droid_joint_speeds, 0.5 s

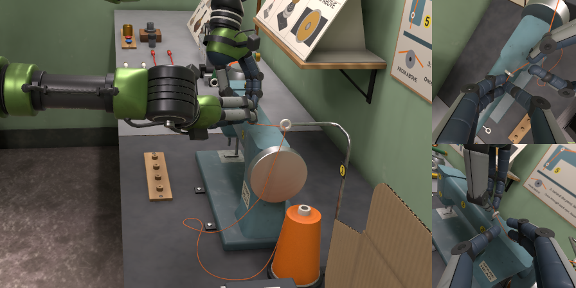R joints 7 4 86 54 -78 -11, 639 -125 236, 84 47 -27, 53 -62 58, 10, tips 0 -14 146, 12 13 147, -12 13 147. L joints -20 35 61 31 -100 46, 660 -61 240, 37 -18 -91, -84 -49 -24, 0, tips 0 6 145, 12 -5 147, -12 -5 146. Torso joints 804. Base. Camera 413 -1010 618, 18 88 -44, 98 -17 5

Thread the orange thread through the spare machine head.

[-0.20, -0.15, 0.15, -0.27, 0.33, -0.14, 0.92, 0.000, 0.000, 0.000, 0.000, 0.000, 0.000, 0.000, 0.000, 0.000, 0.19, -0.02, 0.15, 0.01, -0.11, -0.72, 1.00, 0.000, 0.000, 0.000, 0.000, 0.000, 0.000, 0.000, 0.000, 0.000, 0.000, 0.000, 0.000, 0.000]
